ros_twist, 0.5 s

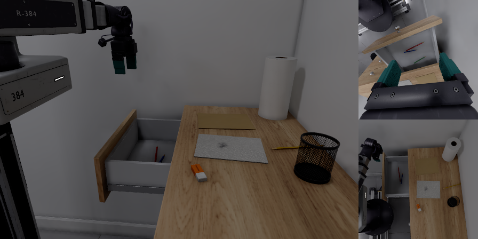R 236 436 341, 4 2 -100, 18 98 3, 87. Base. Camera 514 -494 511, -7 93 -37, 100 8 1

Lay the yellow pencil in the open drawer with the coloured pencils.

twist: {linear: {x: 0.227, y: -0.098, z: 0.006}, angular: {x: 0.22, y: -0.19, z: -0.98}}
gripper: {position: 0.081}
cmd_vel: {linear: {x: 0.000, y: 0.000}, angular: {z: 0.000}}
